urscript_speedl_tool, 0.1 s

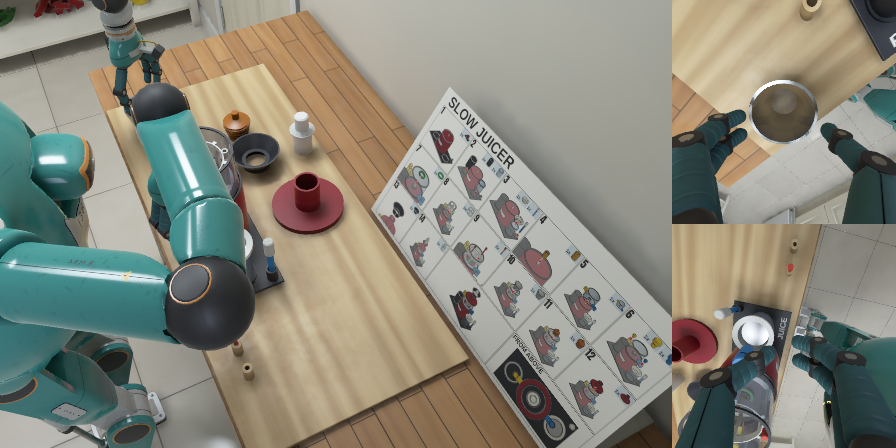R -229 776 624, -1 100 -1, -75 -2 -66, 17, tips 0 -17 145, 12 16 147, -12 16 147. L -425 888 1091, 1 100 1, -32 1 -95, 82, tips 0 50 146, 12 -49 147, -12 -49 147. Base. Camera 1007, 0 78 63, 100 0 0

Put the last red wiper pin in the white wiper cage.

speedl(in_tool([0.188, 0.031, 0.106, -0.07, -0.06, 0.00]), a=5) # right
rq_move(221) # right
set_thumb([0.000, 0.000, 0.000]) # right
set_index([0.000, 0.000, 0.000]) # right
set_middle([0.000, 0.000, 0.000]) # right
speedl(in_tool([0.000, 0.000, 0.000, 0.00, 0.00, 0.00]), a=5) # left
rq_move(88) # left
set_thumb([0.000, 0.000, 0.000]) # left
set_index([0.000, 0.000, 0.000]) # left
set_middle([0.000, 0.000, 0.000]) # left
set_base([0.000, 0.000, 0.00])
